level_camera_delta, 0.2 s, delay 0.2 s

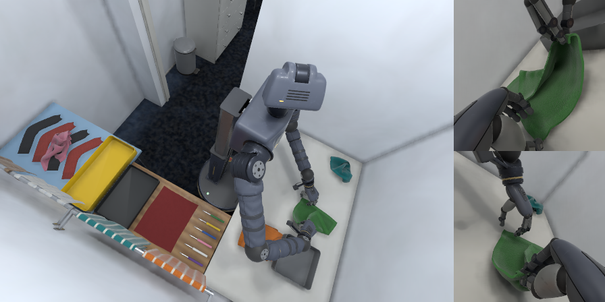R 582 1197 43, 11 99 9, 79 -14 60, 0, tips 16 40 125, 22 53 126, 4 49 126, -12 47 122, -27 49 109. L 659 1259 198, 7 99 -12, -55 14 82, 42, tips 15 -18 124, 21 -75 125, 4 -75 125, -12 -76 122, -27 -78 109. Base. Camera 2085, 11 92 38, 99 -12 0

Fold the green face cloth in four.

Rt506545471i495471485m501484491r500500500l500500500 L498510498504479502500t500500500i500500500m500500500r500500500l500501500 B500500500
